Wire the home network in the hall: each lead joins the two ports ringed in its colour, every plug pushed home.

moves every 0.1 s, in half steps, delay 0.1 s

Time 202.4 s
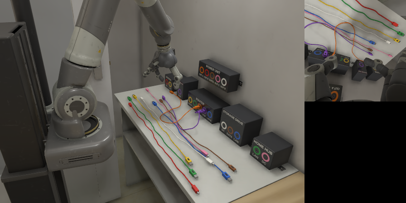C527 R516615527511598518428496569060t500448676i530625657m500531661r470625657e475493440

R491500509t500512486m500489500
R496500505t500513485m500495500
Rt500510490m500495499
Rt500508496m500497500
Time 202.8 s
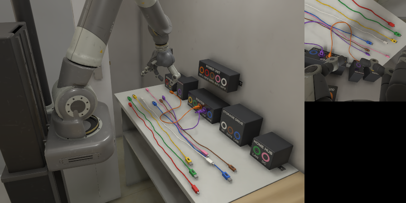C527 R515615529511598517427496568034t500464660i530625657m500522660r470625657e475494441

R500500500500498500500t500506499
Rt500505501
Rt500508501
Rt500506500
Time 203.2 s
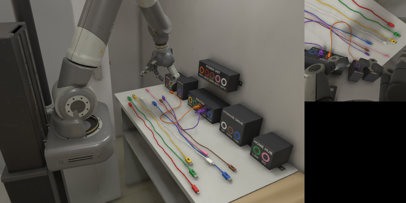C527 R515615529511598518427496568024t500472658i530625657m500519660r470625657e475494441

R501500498t500505500
R498506504501496498500t500499500m500504500
R490518513503486499500
R483534523505470498500t500498500
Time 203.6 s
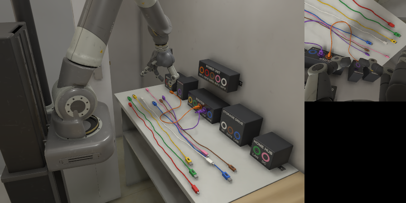C527 R514617530511598518425496566021t500476658i530625657m500521660r470625657e476494441

R479546528506454496500
R478550530508444497500
R481550529511438496500
R481552527511436496500
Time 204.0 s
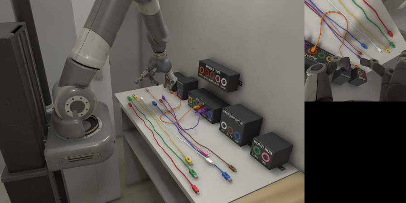C527 R509627536505596526406495534025t500474658i530625657m500523660r470625657e487500443

R481554527510438498500
R484554526511444500500
R486552522508454501500
R488542517506470501500
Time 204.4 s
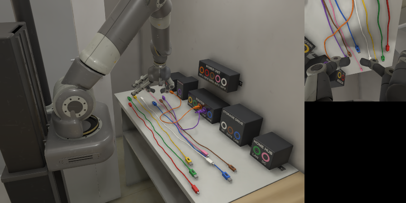C527 R505639542492594532401496488025t500474658i530625657m500523660r470625657e503512445

R490530513504486502500
R492518507
R497508503500500500500
R499504502
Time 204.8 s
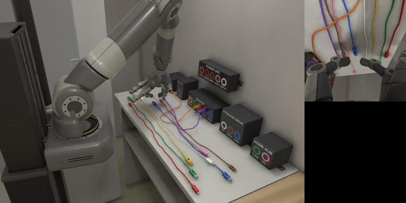C527 R503645545488594533403495478025t500474658i530625657m500523660r470625657e506516447

hold
hold
hold
R498518499
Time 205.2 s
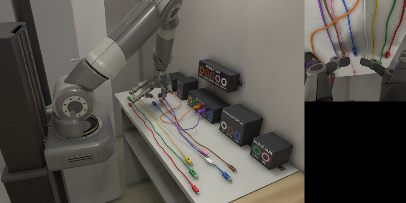C527 R503645545488594533403496478025t500474658i530625657m500523660r470625657e506517447

R499538502
R498548504
R499544502
R498534499
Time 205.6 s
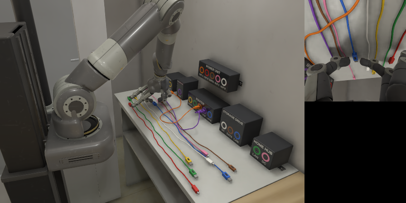C527 R503655546488594533403495478025t500474658i530625657m500523660r470625657e508521452

R500522500
hold
Ri500499501
hold
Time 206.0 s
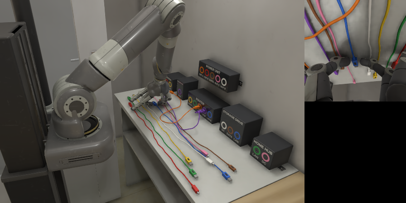C527 R503657546488594533403495478025t500475658i530626656m500523660r470625657e509523453

R500502500i500498501
hold
Ri500498502
R500504500i500498502
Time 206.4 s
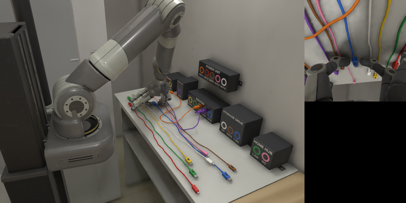C527 R503657546488594533402495478025t500475658i530626656m500523660r470625657e509523453

hold
hold
Rt500504501m500495500
Ri500499501
R498504499t500504500m500495499
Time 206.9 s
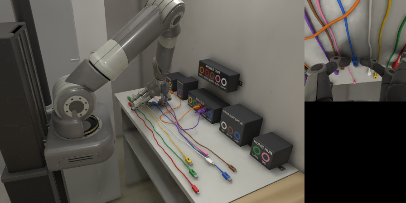C527 R503657546488594533402495478021t500476658i530626656m500521660r470625657e509523453

Rt500504500m500494500
Rm500495500
Rt500503500m500495500
Rt500503499i500497502m500494497r500498501
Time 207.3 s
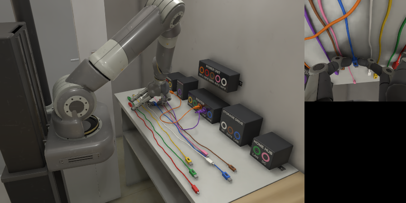C527 R503657546488594533402495478013t500479658i530626655m500516661r470625657e509523453

Rt500511494i500493506m500482489r500495505
Rt500518489i500493506m500472480r500493506
Rt500519488i500493506m500470478r500492506
Rt500519489i500493506r500492506
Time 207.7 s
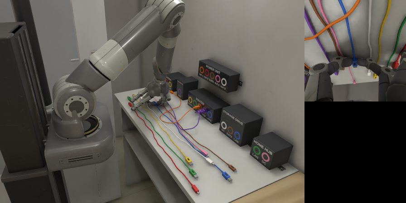C527 R503657546488594532403495478009t500481656i530625657m500513660r470619661e510523453

Ri500493506m500470479r500492506
Rr500492505
Rt500519489i500493506r500492505
Rm500469478r500492505
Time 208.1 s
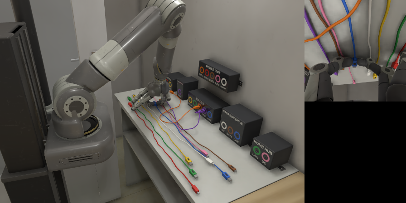C527 R503657546487594532403494478008t500482657i530624657m500513660r470609669e510523453

Rr500492505
Ri500493506r500492505
hold
hold
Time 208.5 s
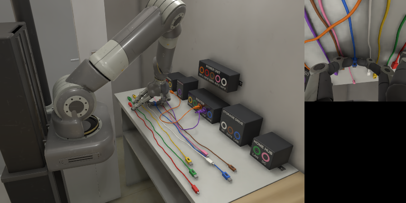C527 R503657546487594532403494478008t500482657i530624657m500513660r470600674e510523453

Rt500519489i500502498r500515490
Rr500518489
Rr500518488
Rr500516488
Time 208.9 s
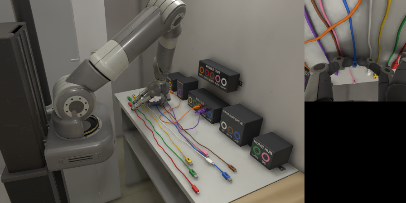C527 R503657546488594533403495478008t500482657i530626656m500514660r470614666e510523453

Rr500508493
Rr500506494
Rr500505495
hold
hold
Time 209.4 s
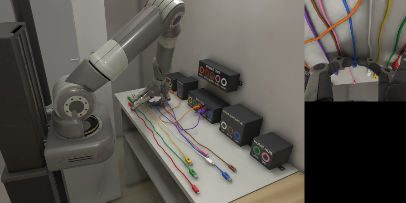C527 R503657546488594533403495478008t500482657i530626655m500514660r470622660e509523453

R494484495
R484464486
R466458467
R452464450500502500500
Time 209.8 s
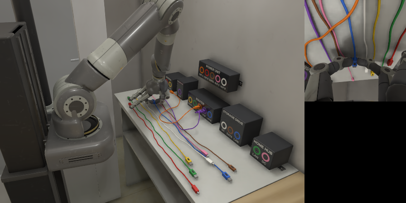C527 R499652542489594533402496478008t500482657i530626655m500513660r470622659e506517449

R450472436500510500500
R459480425500520500500
R481486417500528500500
R504488414499532502500
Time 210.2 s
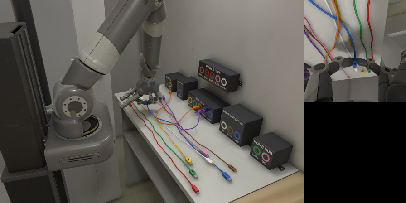C527 R491647526494594535400496493008t500482657i530626655m500513660r470622659e493503442

R521492415499536502500
R533494418499538502500
R540492421499542502500
R546488427498544499500
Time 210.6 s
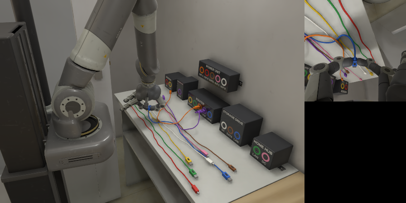C527 R498645508503593535403495523008t500482657i530626655m500513660r470622659e483496433

R554482434498544499500
R560478444500544500500
R569474450499546502500
R573470460499544502500
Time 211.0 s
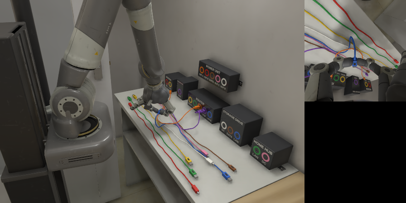C527 R511640494515594532416494555008t500482657i530626655m500513660r470622659e475491427

R577468471498542499500
R580470479498542499500
R583478491500538500500
R586486504501534498500
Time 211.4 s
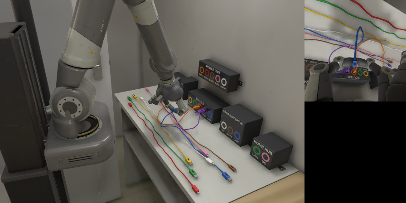C527 R529634490523594526438494578008t500482657i530626655m500513660r470622659e473490427

R587496515499530497500
R584500527498526499500
R576506530498518499500
R566508528
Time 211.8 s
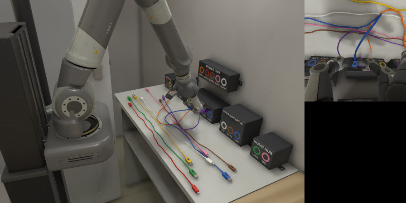C527 R548634494528594520454494589008t500482657i530626655m500513660r470623659e481495435

R547504521501502498500
R531502514e516512514
R518502508
R509502504
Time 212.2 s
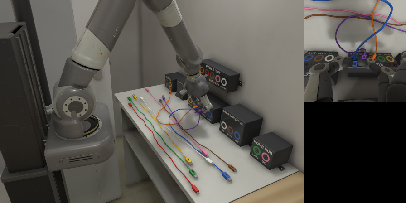C527 R556635498528594520455494589008t500482657i530626655m500513660r470623659e486498438

R504500502
hold
hold
R505516502501500498500
R511534505
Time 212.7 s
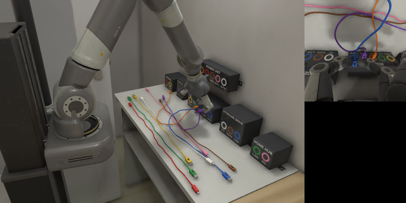C527 R557635498529593521455494589008t500482657i530626655m500513660r470623659e487499439

R511546505501500498500
R508546506502500496500
R504538502
R502528501
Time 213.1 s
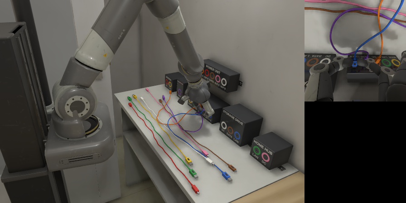C527 R559645499530593521455494589008t500482657i530626655m500513660r470623659e492504445

R503516499
R500508500
R500502500
hold
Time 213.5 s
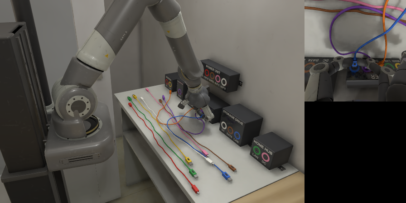C527 R559648500531593521455494589008t500482657i530626655m500513660r470623659e493505446

hold
R502502501501500498500
R505502502
R509502504
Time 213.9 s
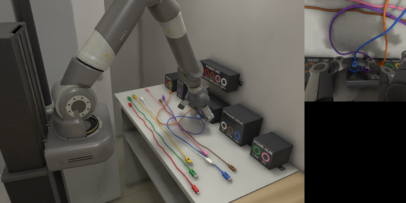C527 R560649500531592522455494589008t500482657i530626655m500513660r470623659e493505447

R511500505
R511502505501498498500
R511502505501494498500
R514502504502494501500
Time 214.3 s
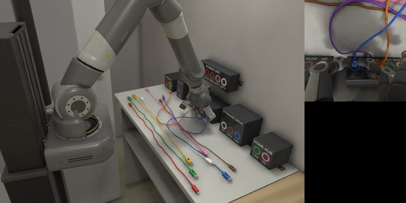C527 R561648500531592523453494588008t500482657i530626655m500513660r470623659e495506445

R516502507504494502500
R517502510504494502500
R520502514504496502500
R522502514504498500500
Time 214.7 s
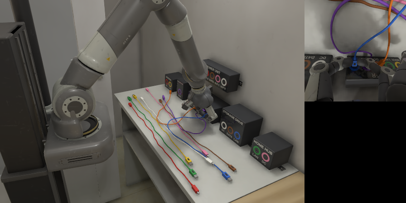C527 R562648501528592526450491586008t500482657i530626655m500513660r470623659e499508440

R524502515
R520502514502500501500
Rr500506494
Rm500479488
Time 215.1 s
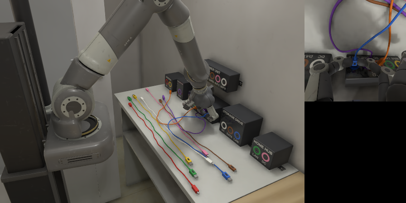C527 R563648501528592528449490585008t500482657i530626655m500514660r470623659e500508439

hold
Rt500514492m500484491r500502498
R506502507t500504498m500493498
R497502503t500498500m500499500r500500501
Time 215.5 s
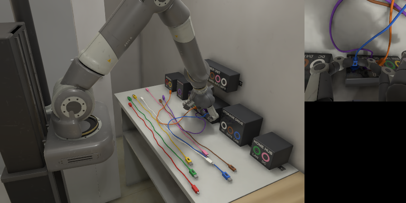C527 R563648501528592528449490585009t500483657i530626655m500515660r470623659e500508439

Rt500497500m500501500
R497504501t500497500m500502500
R489504495t500498500
R480504491t500498500
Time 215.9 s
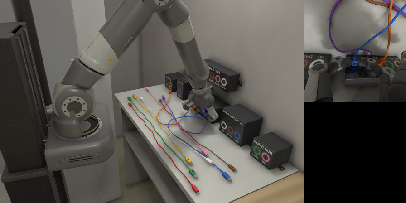C527 R562648501528592528449490585013t500479657i530626655m500516660r470622659e499507439

R480504491506498507500r500498503
R487502494511496514500t500500501m500502500r500498502e533512436
R494502493513496515500t500501501i500499501r500501500
R495500498512496512500r500503497
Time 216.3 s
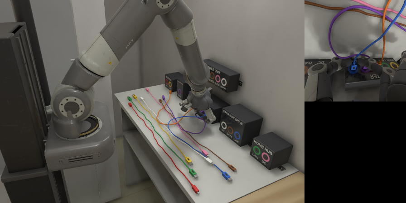C527 R559649500521592534448480583016t500478657i530626655m500518660r470621660e504509429

R496498498507496508500i500499501
Ri500499501r500502498
R500500500
hold
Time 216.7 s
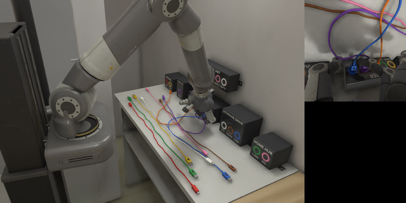C527 R558649500517591538448476582016t500479657i530625656m500518660r470624657e507511423

R500500500
hold
Rt500505501m500495500
R501500503
Rt500505500m500495500
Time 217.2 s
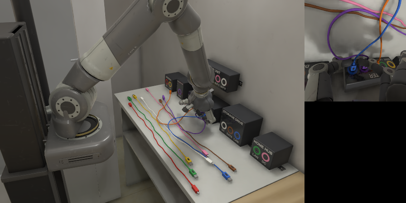C527 R558649500517591538448476582012t500481658i530625657m500516660r470625657e507511423

R502500501t500501499m500497499
R502500501t500506496i500495504m500490494r500495504
R504500502t500511493i500493506m500482489r500493506
Rt500511494i500493506m500483490r500492506
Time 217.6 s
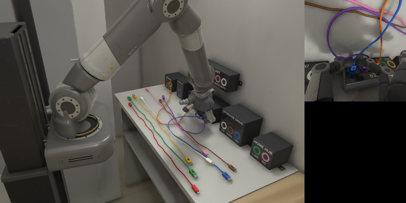C527 R559649500517591538448476582001t500485657i530622659m500509658r470622659e507511423

R504498502t500499502i500504497m500505503r500504497
R505498502m500506504
R509500504t500498502m500506504
R511502505m500504503
